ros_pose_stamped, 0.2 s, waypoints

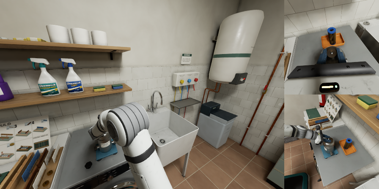R 683 275 215, 82 3 -57, 3 -100 0, 32. Camera 14 127 721, 91 -23 -33, -25 -97 0
pose: {position: {x: 0.6826, y: 0.2755, z: 0.2154}, orientation: {x: -0.885, y: -0.014, z: -0.465, w: 0.008}}
gripper: {position: 0.0316}

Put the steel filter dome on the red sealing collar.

pose: {position: {x: 0.6830, y: 0.2757, z: 0.2152}, orientation: {x: -0.888, y: -0.015, z: -0.460, w: 0.007}}
gripper: {position: 0.0456}
